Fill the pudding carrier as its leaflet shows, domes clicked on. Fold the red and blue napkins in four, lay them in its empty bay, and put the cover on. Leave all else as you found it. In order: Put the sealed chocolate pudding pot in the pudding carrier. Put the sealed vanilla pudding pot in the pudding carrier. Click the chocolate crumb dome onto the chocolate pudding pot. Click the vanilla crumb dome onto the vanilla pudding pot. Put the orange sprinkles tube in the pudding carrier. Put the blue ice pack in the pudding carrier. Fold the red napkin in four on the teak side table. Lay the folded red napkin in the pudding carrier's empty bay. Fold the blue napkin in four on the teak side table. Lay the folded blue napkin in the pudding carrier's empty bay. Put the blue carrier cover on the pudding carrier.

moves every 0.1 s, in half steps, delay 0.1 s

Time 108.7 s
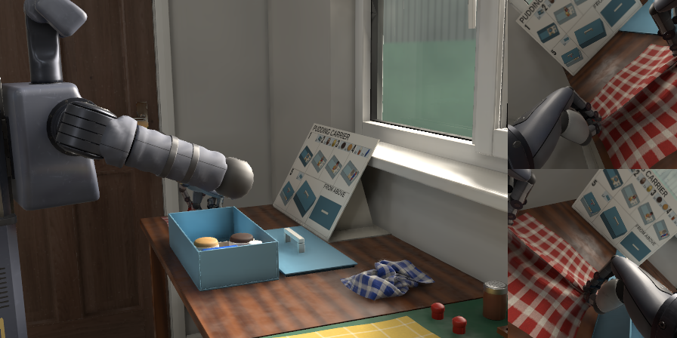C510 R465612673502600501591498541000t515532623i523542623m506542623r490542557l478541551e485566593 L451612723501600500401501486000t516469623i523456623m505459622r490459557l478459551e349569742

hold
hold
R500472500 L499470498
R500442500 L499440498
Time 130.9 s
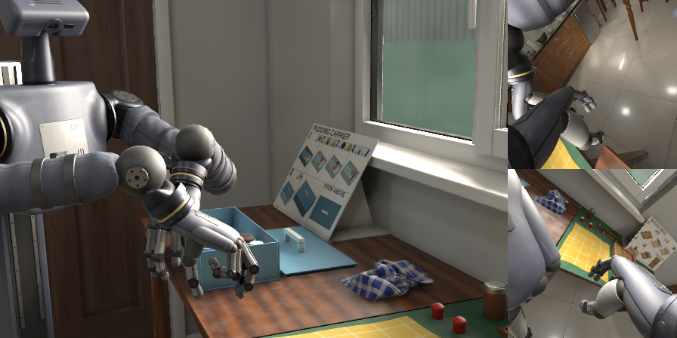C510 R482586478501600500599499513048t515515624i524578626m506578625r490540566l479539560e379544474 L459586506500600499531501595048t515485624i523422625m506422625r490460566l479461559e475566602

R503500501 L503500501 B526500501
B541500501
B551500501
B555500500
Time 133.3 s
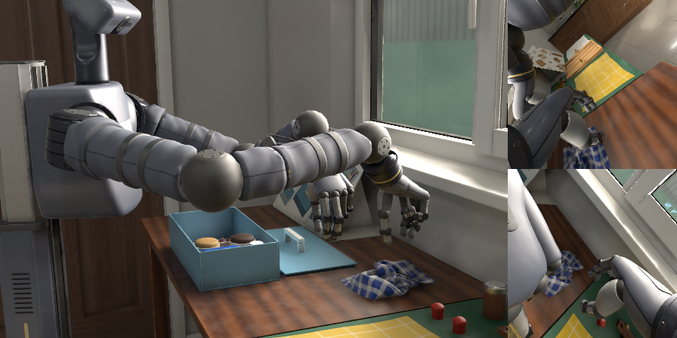C510 R568586549501600501573499568048t515515624i524578626m506578625r490540566l479539560e487544488 L533586558500600498469502595048t515485624i523422625m506422625r490460566l479461559e489566648

B500500531
R499500496 B500500519
R499500496500502500500 L499500496
R499500496
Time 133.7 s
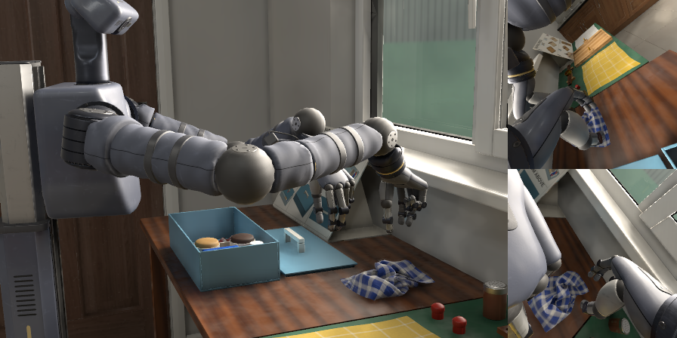C510 R570586563501600501567499574048t515515624i524578626m506578625r490540566l479539560e494544493 L535586570500600498461502592048t515485624i523422625m506422625r490460566l479461559e485566654

hold
hold
hold
R526500508 L525500506
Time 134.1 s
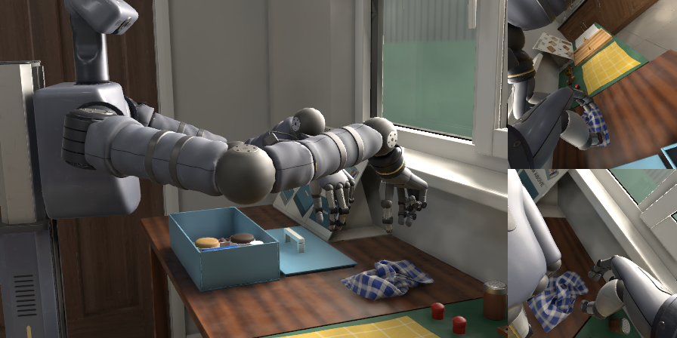C510 R570586562501600501568499574048t515515624i524578626m506578625r490540566l479539560e493544493 L535586569501600499462501592048t515485624i523422625m506422625r490460566l479461559e485566653

R552502512 L552502512
R567516518 L566518516e512470492
R565536516 L565536516e512466498
R542556511 L544554511e504486501
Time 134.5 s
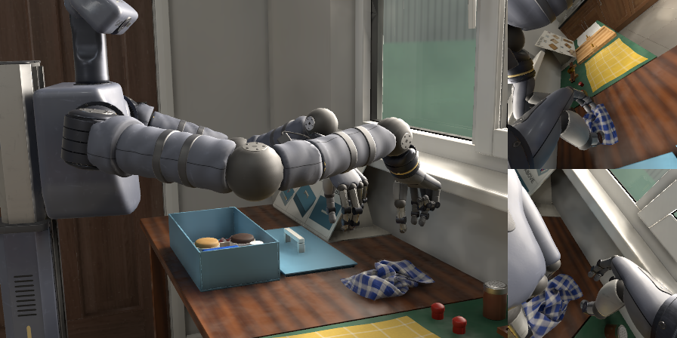C510 R581588565501600501568499574048t515515624i524578626m506578625r490540566l479539560e500545506 L545588571500600499462501592048t515485624i523422625m506422625r490460566l479461559e487560651

R516570503 L516568503e496514499
R502572499 L502572499
R500562500 L500562500
R498538501 L498538501
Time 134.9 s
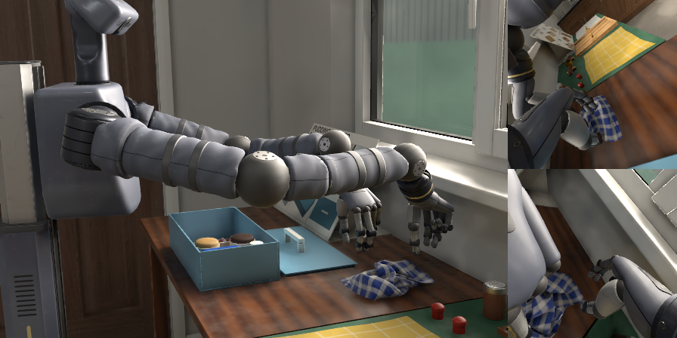C510 R585602566501600501568499574048t515515624i524578626m506578625r490540566l479539560e500552510 L549603572500600499462501592048t515485624i523422625m506422625r490460566l479461559e486565651

hold
L500500500
hold
R500500500500498500500
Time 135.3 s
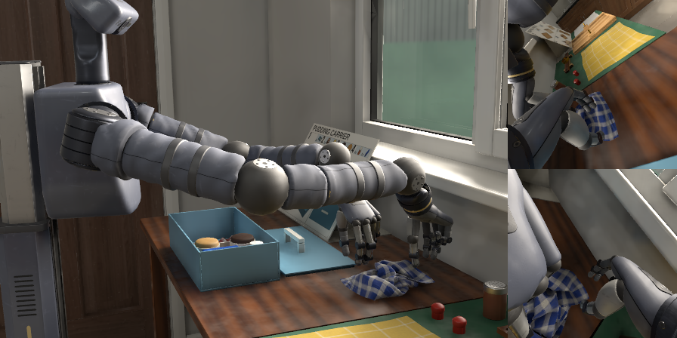C510 R585605566501600501568499574048t515515624i524578626m506578625r490540566l479539560e500553510 L549606572500600499462501592048t515485624i523422625m506422625r490460566l479461559e486566651

hold
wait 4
R501498502
hold
hold
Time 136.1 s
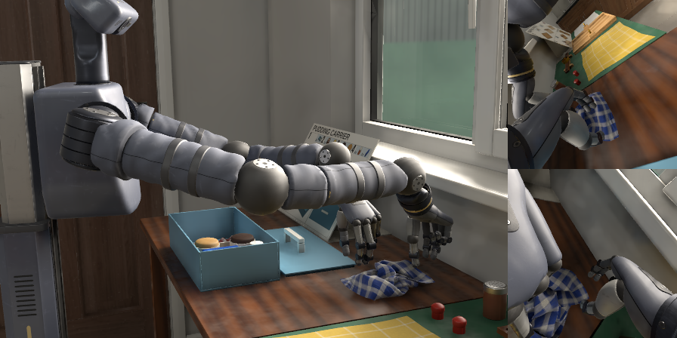C510 R585605566501600501567499574048t515515624i524578626m506578625r490540566l479539560e500553510 L549606572501600499462501592048t515485624i523422625m506422625r490460566l479461559e486566651

hold
R498518501 L498516501
R497536503 L497534503
R497544503 L497546503
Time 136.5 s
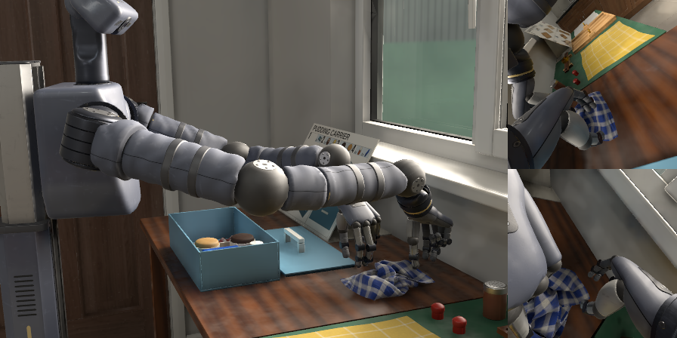C510 R585609566501600501567499574048t515515624i524578626m506578625r490540566l479539560e499555511 L549609572501600499462502592048t515485624i523422625m506422625r490460566l479461559e485567651

R499542503 L499544503
R498536501 L498536501e496510499
R498528501 L498528501e499502503
R500524500 L501524502e499500503
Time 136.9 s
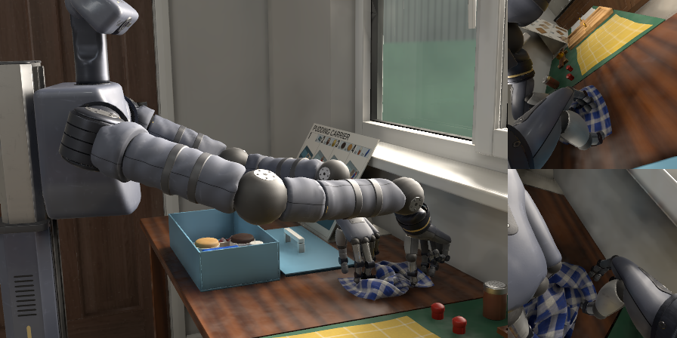C510 R584617566501600501567499574048t515515624i524578626m506578625r490540566l479539560e499559512 L549617573500600499462501592048t515485624i523422625m506422625r490460566l479461559e484570650

R501522502 L501522502e500500500
R499512503 L500514500e500500500
hold
R501510497
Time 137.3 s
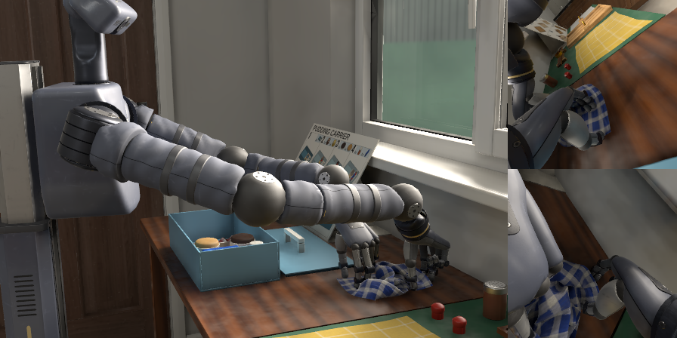C510 R584619567501600501567498574049t513515624i524578626m506578625r490540566l479539560e499560513 L549619573501600499462501592048t514485624i523422625m506422625r490460566l479461559e484569650

R501510497t502501501
Rt502505501i500495500m500496500 Lt501495500i500504500m500504500
Rt501505500i500494500m500495500 Lm500505500
Rt501505500i500494500m500495500 Li500504500m500505500
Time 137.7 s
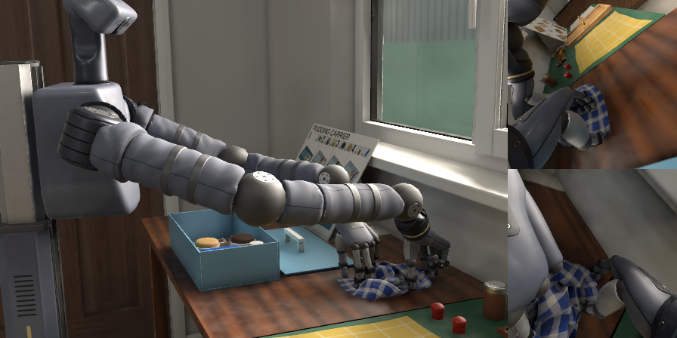C510 R584619567501600501567499574044t514516625i524574626m506575625r490540566l479539560e499560514 L549619573501600499462501592045t514485624i523425625m506425625r490460566l479461559e484569650

Rt501505500i500494500m500495500 Li500504500m500505500
Rt501505500i500494500m500495500 Lt501495500i500504500m500505500
Rt501506500i500494500m500495500 Li500504500m500505500
Ri500494500m500495500 Lt501500500i500504500m500505500
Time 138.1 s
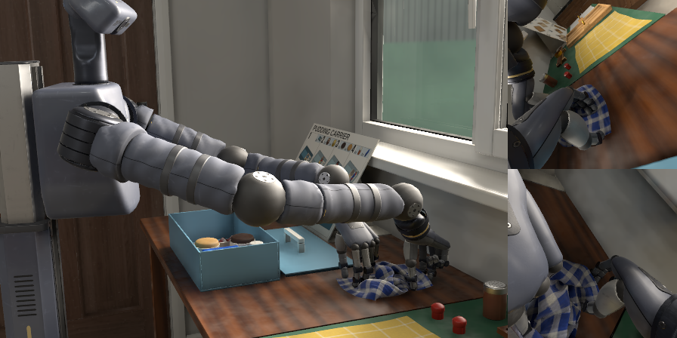C510 R584619567501600500567499574037t514516625i524567626m506569625r490540566l479539560e499560513 L549619573501600499462501592039t514484624i523429625m506431625r490460566l479461559e484569650

Rt501507500i500494500m500495500 Li500504500m500505500
Ri500494500m500495500 Li500504500m500505500
Rt501508499i500494499m500495500 Li500504500m500505500
Rt501509499i500494499m500495500 Li500504500m500505500
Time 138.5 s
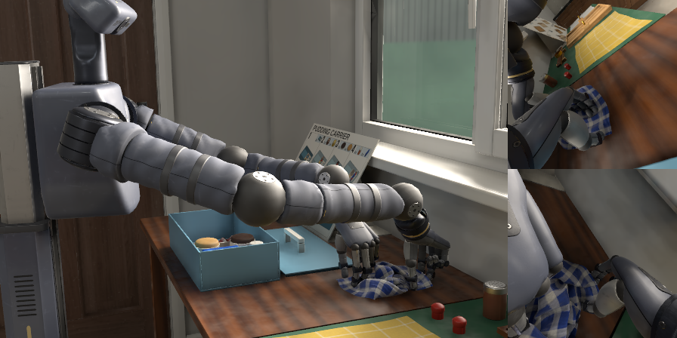C510 R584619566501600500567499574029t514518625i524560626m506563625r490540566l479539560e499560513 L549619573501600499462501592035t514485624i523434625m506437625r490460566l479461559e484569650

Rt501509499i500494500m500495500 Li500504500m500505500
Rm500495500 Li500504500m500505500
Rt501507500i500495500m500495500 Li500504500m500505500
Rt501507500i500494500m500495500 Li500504500m500505500
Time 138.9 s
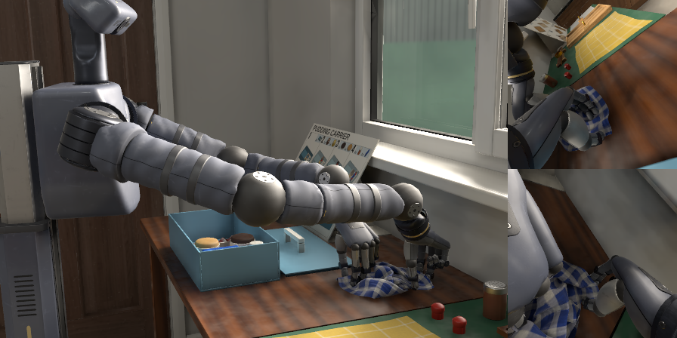C510 R584619567501600501567499574018t514522625i524554626m506557625r490540566l479539560e499560513 L549619573501600499462501592029t514485624i523439625m506443625r490460566l479461559e484569650

Rt501508500i500494499m500495500 Li500504500m500505500
Rt501509500i499495499m500495500 Li500504500m500505500
Rt501510499m500495500 Li500504500m500505500
Rt501511499m500495500 Li500504500m500505500
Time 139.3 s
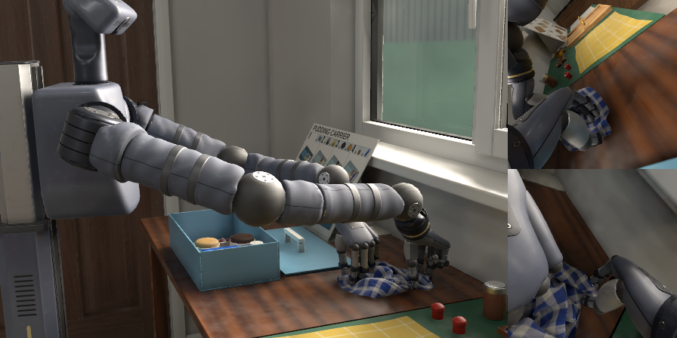C510 R584619566501600501567499574008t515526625i524548625m506550626r490540566l479539560e499560513 L549619573501600499462501592023t514485624i523444625m506450625r490460566l479461559e484569650

Rt500511499m500496500 Li500504500m500504500
Li500504500
Rt500510499 Li500504500
Rt501510499 Li500504500
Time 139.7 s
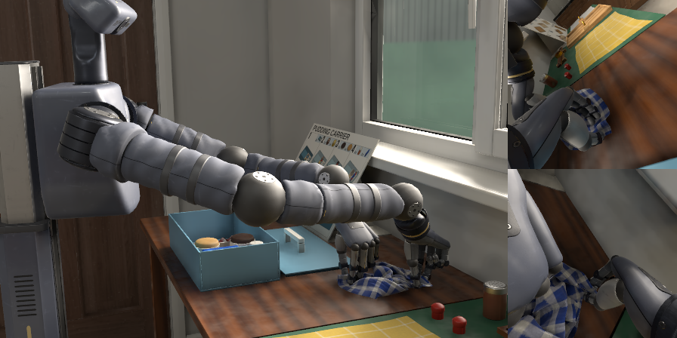C510 R584618567501600501567499574000t514532625i524548625m506547626r490540566l479539560e499560513 L549619573501600499462502592019t514485624i523449625m506454625r490460566l479461559e484569650

Rt501510499 Li500504499
Rt501511497i499497499m499496498l500500499 Lt501484499i499504498m499504498r500500499
Rt502522493i497491497m499491495r500500498l500500497 Lt502473495i497507496m499509495r500500497l500500497
Rt504532487i495487494m498486492r500500497l501500497 Lt503465491i497510495m498512492
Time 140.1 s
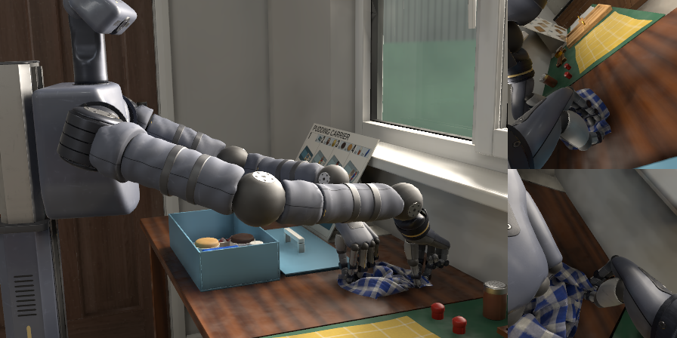C510 R584618567501600501567499574000t514534626i524548625m507548626r490540565l478539559e499560513 L549619573501600499462501592002t515474623i522455623m505458623r490460565l479461559e484569650

Rt504534485i495486493m497485491r500500497 Li497509496m499509494r500500497l501500497
Ri494487494r500500497l501501497 Lt503477492m500508495r500500497l501499498
Rr500500497 Lt503476492l501499498
Rr500500497l500500498 Lt503475492r500500497l500500498
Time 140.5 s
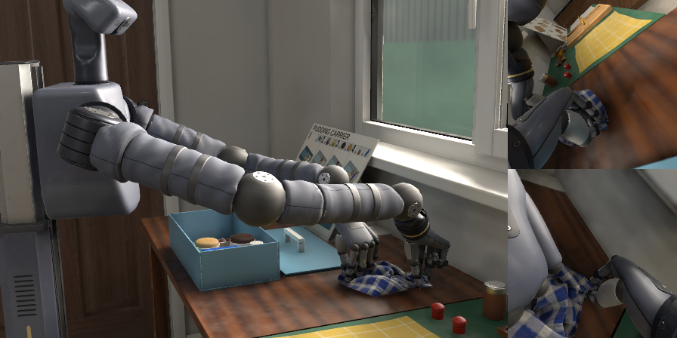C510 R584619567501600501567498574000t513535625i523546624m507548626r490540561l479540555e499560513 L549619573501600499462501592000t515470623i524457623m505458623r490460561l479460555e484569650

Rr500500497l500500498 Lt503474491i496508496l500500498
R501510497l500500498 L500506500r500499497l500500498
R501496497r500501497l500501498 L500494500i496510495l500499498
R501482497l500501498 L503480501i499512494r500499498
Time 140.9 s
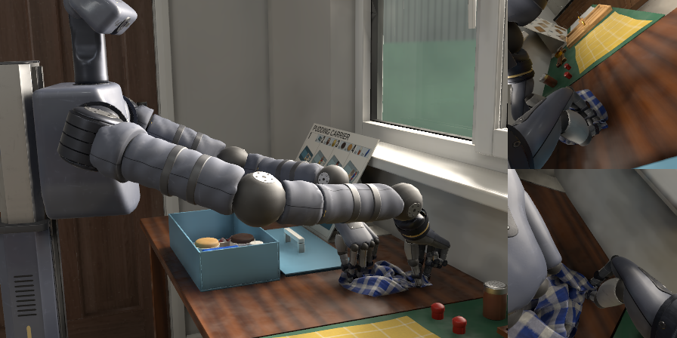C510 R584618567501600501567499574000t513535625i523546624m507548626r490540558l479540553e499559513 L549619573501600499462501592000t515469623i520455624m505458623r490459558l479459552e484569651

R502468499e500478487 L503466501l500499499
R498462501r499501499l500501499 L498462501i496511495r499499498l500499499
R497474499 L498476501
Rr500502499 Lt502475491i496510495r500499499
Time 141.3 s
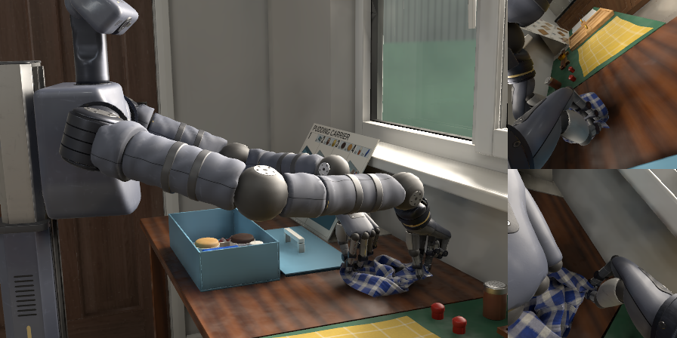C510 R584612567501600501567498574000t513535625i523546624m507548626r490541557l478542551e499556511 L549612573501600499462502592000t516469623i524456623m505458623r490458556l478458551e485567652

hold
Lr500499500
Lt502475490
Li496511494
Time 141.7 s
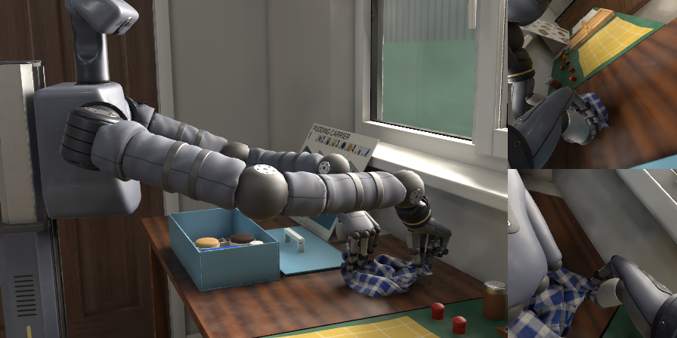C510 R584612566501600501567499574000t513535625i523546624m507548626r490543556l478542551e499556511 L549612573501600499462501592000t516468623i522455624m505458623r490457556l478458551e485567652

R500496500 L500494500
R500472500 L500470500
R500442500 L500442500i495509495
R498420501 L499424504
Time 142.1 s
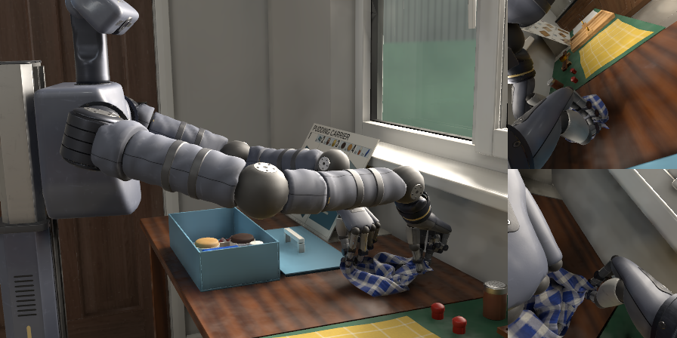C510 R585606566501600501567499574000t513535625i523546624m507548626r490543556l478542551e500553510 L549606573501600499462501592000t516468623i524456623m505457623r490457556l478458551e486564653

R494416502 L497418509i495510495
R491416503500504500500 L494416527i496512495
R486422503500508500500e499458479 L493418542e506462544
R482424504501508502500 L491422556
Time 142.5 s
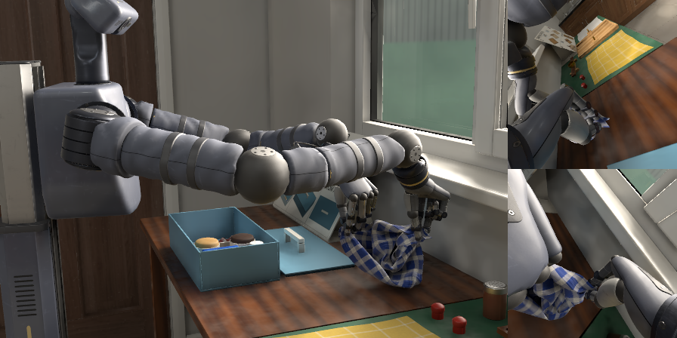C510 R583588567502600501569498572000t513535625i523546624m507548626r490543556l478542551e500545506 L548588578501600499461502592000t516468623i523456624m505458623r490457556l478458551e488557659

R480424504501508502500 L489426561
R480426503500508500500 L489428561
R480428503500508500500 L489426561
R478428505498508501500 L489426561
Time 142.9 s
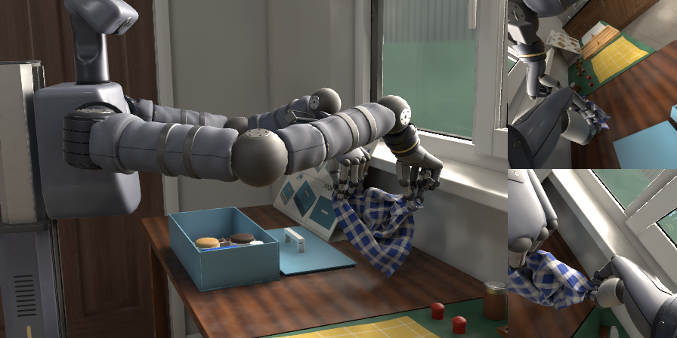C510 R578572568501600501573498568000t513535625i523546624m507548626r490543556l478542551e499538502 L546572591501600498461502592000t516468623i523456624m505458623r490457556l478458551e487550670

R477430508499510503500e498460494 L490428565e497482524
R473436515501508502500e499462496 L489434569e491466543
R470442525500508500500 L486442572e487458555
R462448538500508500500 L484448579
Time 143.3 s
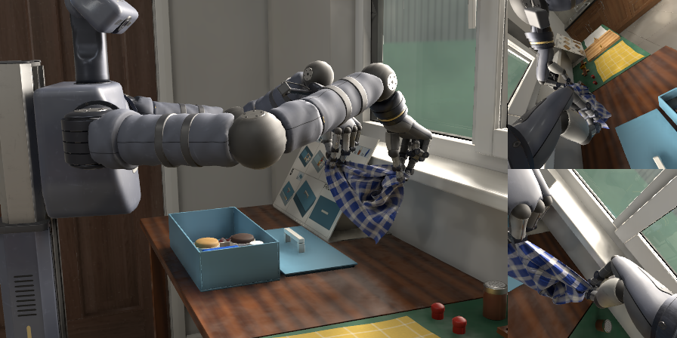C510 R573558571501600501578499563000t513535625i523546624m507548626r490543556l478542551e498530501 L543558606501600499462502592000t516468623i523456624m505457624r490457556l478458551e485544679

R454450551500508500500 L482456584501500502500
R447460562498506501500 L479466589
R444470567498506501500i496487494 L480472591
R444476571500506500500 L480476593
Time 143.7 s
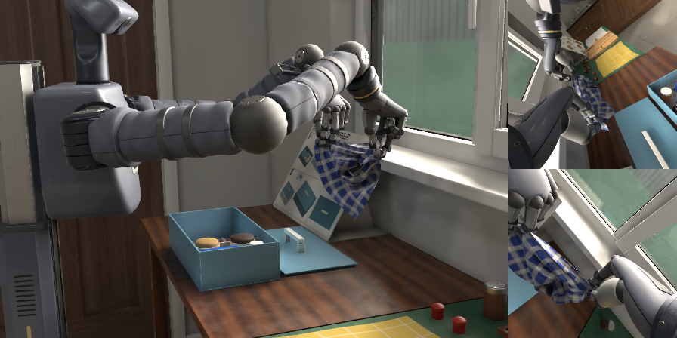C510 R561549584501600500581499559000t513536625i523546624m507548626r490543556l478542551e500525505 L539549624501600499462502592000t516468623i523456624m506455625r490457556l478458551e479541691

R444478571500508500500e509474535 L480478591
R444478571501508502500e509468539 L480480591503500501500
R442476572501506502500e508470544 L480480591
R442478574498506501500 L480478591
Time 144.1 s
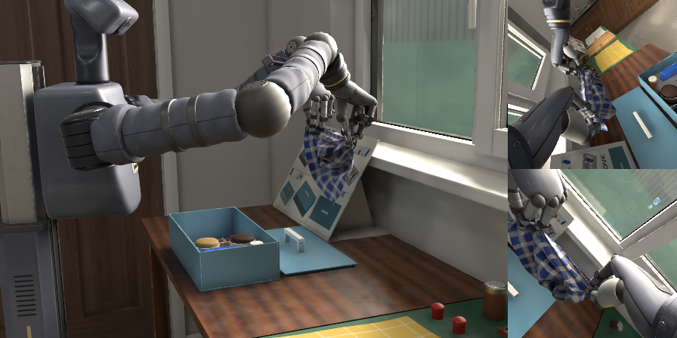C510 R549544600500600501584499554000t513536625i523546624m507548626r490543556l478542551e502519513 L535545643500600499462501593000t515467623i523456624m506454625r490457556l478458551e472540701

R444478573498506501500 L480478593t503476491
R444476573500506500500 L483478594e466486537
R442476572500506500500 L482480592m498514491e467482534
R442476572500506500500 L480478593
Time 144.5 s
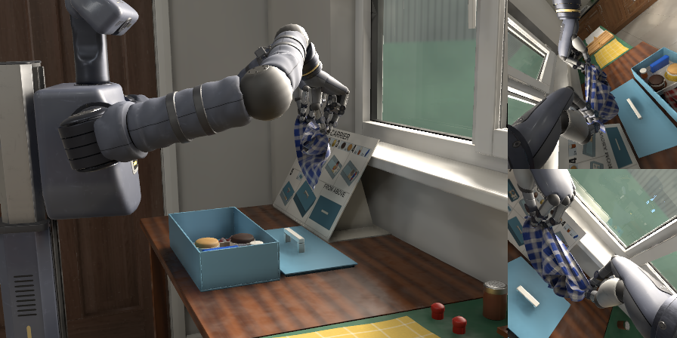C510 R537539616501600500586499550000t513536625i523547625m507548626r490543556l478542551e503513526 L530540662500600499463501593000t513465623i523456624m506451626r490457556l478458551e465538708

R443478570500506500500 L480478593
R445478569499506503500 L482480590
R451482561499504503500 L485484581
R470488535500502500500 L492490553
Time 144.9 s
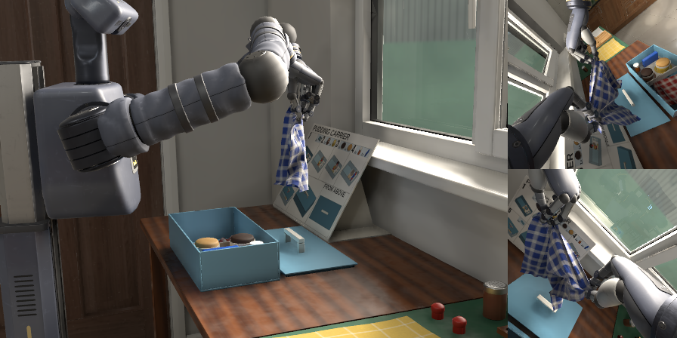C510 R525534632500600500589500546000t513536625i523549625m507548626r490543556l478542551e502507541 L526535680500600499463501593000t511463622i523456623m508448628r490457556l478458551e460535713

L499498523
hold
R501502491
hold
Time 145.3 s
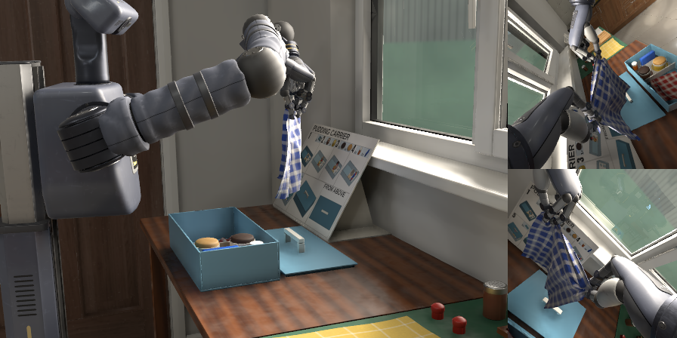C510 R524534633500600501589499546000t514536625i523549625m507548626r490543556l478542551e501507543 L526534681500600499463501593000t511462622i523456623m508448628r490457556l478458551e459535714

hold
hold
B500500499
B497500491
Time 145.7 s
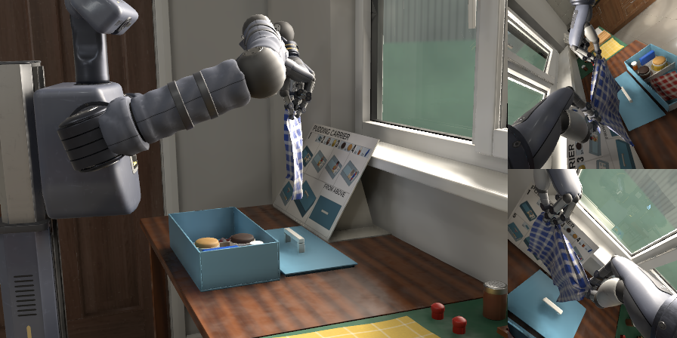C510 R523534633500600501589499546000t514536625i523549625m507548626r490543556l478542551e501507543 L526534682500600499463501593000t511462622i523456623m508448628r490457556l478458551e459535713

B492500477
R499500492 L501502504 B486500462
L500500500 B482501449
R498498488 L501500497 B479501438
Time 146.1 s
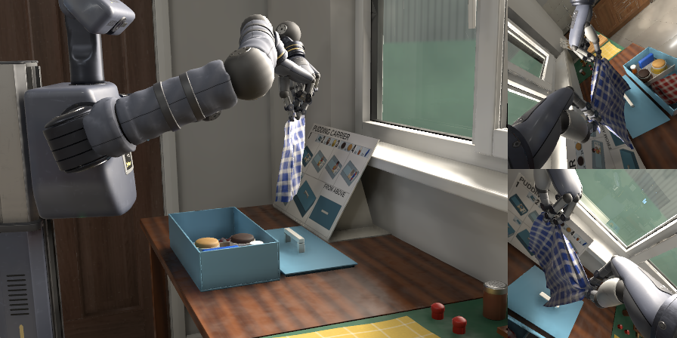C510 R522534620500600500593500537000t514536625i523549625m507548626r490543556l478542551e491507532 L529534668500600499473501596000t511462622i523456623m508448628r490457556l478458551e466535706

R501500489 B476502431
R501502491498500501500 B475502428
L502502506502498499500 B475502428
B476502432
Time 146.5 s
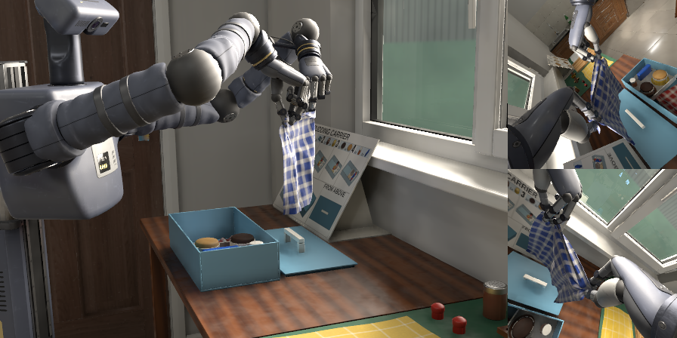C510 R515534592500600500599500515000t514537625i523549625m507548626r490543556l478542551e466507514 L532534637500600499494501600000t510462622i523456623m508448628r490457556l478458551e479535689

B478501438
B481501448
R499502498 B485501460
R500502500 L507506508 B491500473
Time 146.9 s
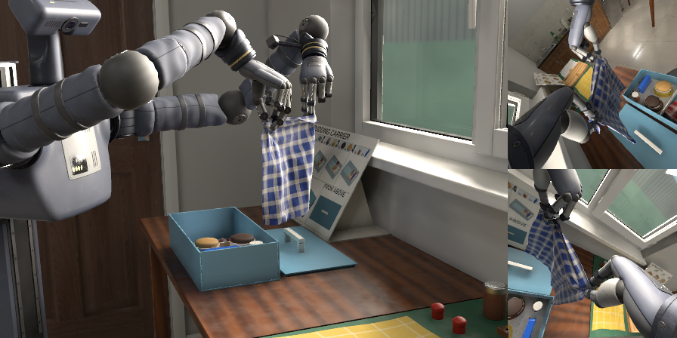C510 R505534573500600500600500499000t514537625i523549625m507548626r490543556l478542551e444507503 L530534615500600499511501599000t510462622i523456623m508448628r490457556l478458551e486535674

B496500489
R502502499 L509506508 B499500503
R502502499 B500500515
L504502507 B501500526
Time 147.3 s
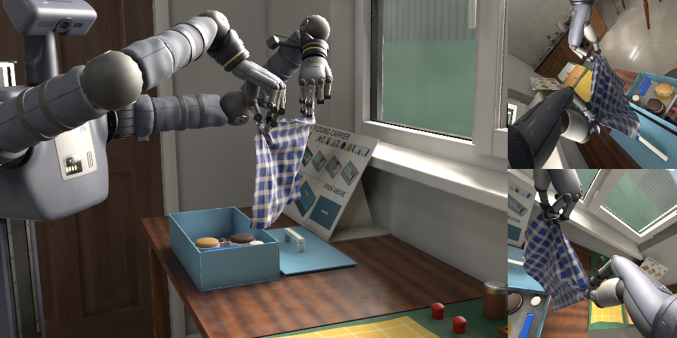C510 R505534573500600500600500499000t514537625i523549625m507548626r490543556l478542551e443506504 L529534615500600499511501599000t510462622i523456623m508448628r490457556l478458551e485535674

R497500499 L503502508 B500500536
R497502499500498500500 B500500546
R498502501 L505504509 B500500555
L505502509 B500500563
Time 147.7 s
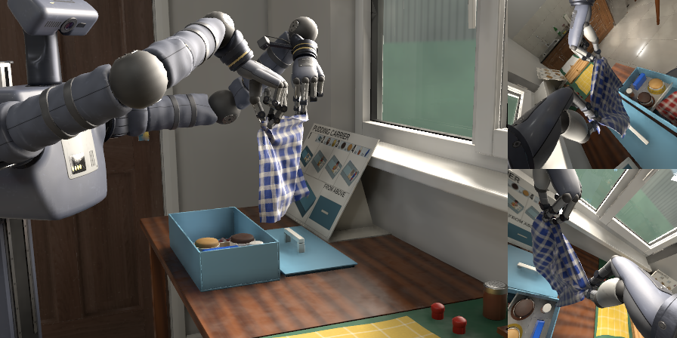C510 R506534591500600501599499513000t514537625i523549625m507548626r490543556l478542551e454507514 L525534636500600499498501600000t510462622i523456623m508448628r490457556l478458551e473535688

B500500569
L502502506502496499500 B500500574
B500500577
R499500496 B500500579
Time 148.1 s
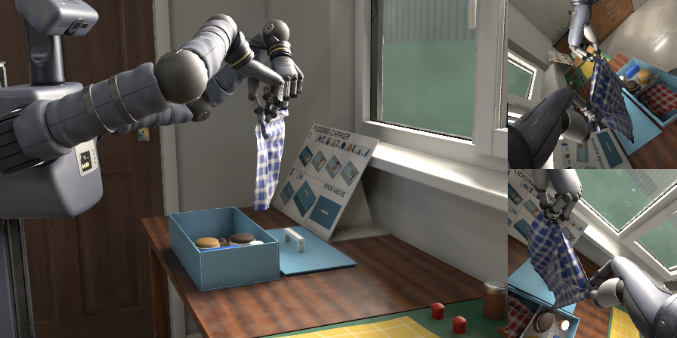C510 R503534620500600501594500534000t514537625i523549625m507548626r490543556l478542551e470507533 L512534668500600500475500597000t510462622i523456623m508448628r490457556l478458551e450535708

B500500579
B500500578
B500500576
B500500572
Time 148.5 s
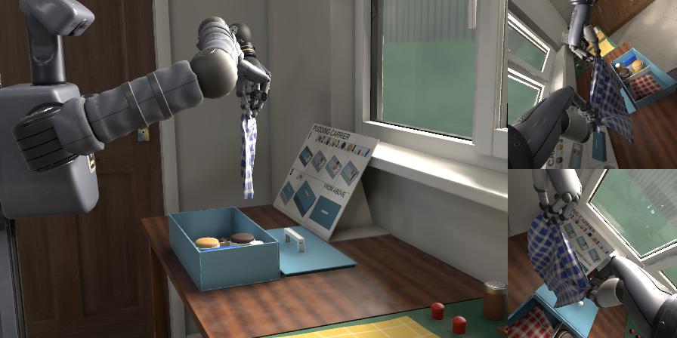C510 R494534650500600500584500555000t514537625i523549625m507548626r490543556l478542551e481507557 L490534698500600500453500588000t510462622i523456623m508448628r490457556l478458551e421535722

B500500565
B500500557
B500500549
B500500540
